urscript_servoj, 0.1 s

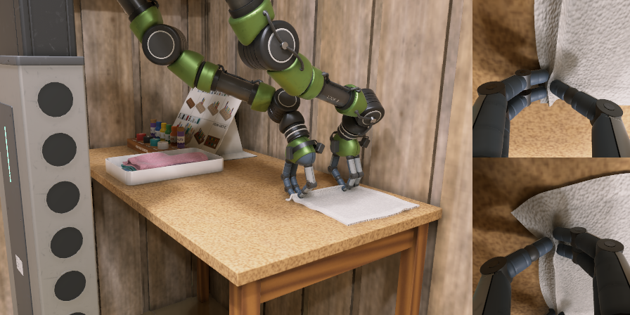R joints 9 28 43 40 -74 76, 614 -238 815, 3 -3 -100, -14 -99 2, 1, tips 0 -7 139, 12 10 142, -12 12 143. L joints -44 29 42 39 -50 106, 455 -214 814, 4 1 -100, -13 -99 -2, 1, tips 0 7 138, 12 -11 142, -12 -11 142. Torso joints 759. Base. Camera -393 -953 1167, 63 74 -22, 76 -65 1
servoj([0.1536, 0.4865, 0.7560, 0.7057, -1.2963, 1.3198]) # right
rq_move(253) # right
set_thumb([0.000, -0.007, 0.139]) # right
set_index([0.012, 0.010, 0.142]) # right
set_middle([-0.012, 0.012, 0.143]) # right
servoj([-0.7765, 0.5020, 0.7257, 0.6841, -0.8782, 1.8476]) # left
rq_move(253) # left
set_thumb([0.000, 0.007, 0.138]) # left
set_index([0.012, -0.011, 0.142]) # left
set_middle([-0.012, -0.011, 0.142]) # left
set_torso([0.759])
set_base([0.000, 0.000, 0.0000])

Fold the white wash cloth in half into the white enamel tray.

servoj([0.1534, 0.4895, 0.7412, 0.7113, -1.2871, 1.3101]) # right
rq_move(251) # right
set_thumb([0.000, -0.010, 0.142]) # right
set_index([0.012, 0.010, 0.144]) # right
set_middle([-0.012, 0.010, 0.144]) # right
servoj([-0.7758, 0.5074, 0.7082, 0.6919, -0.8682, 1.8361]) # left
rq_move(255) # left
set_thumb([0.000, 0.008, 0.141]) # left
set_index([0.012, -0.011, 0.144]) # left
set_middle([-0.012, -0.009, 0.144]) # left
set_base([0.000, 0.000, -0.0002])
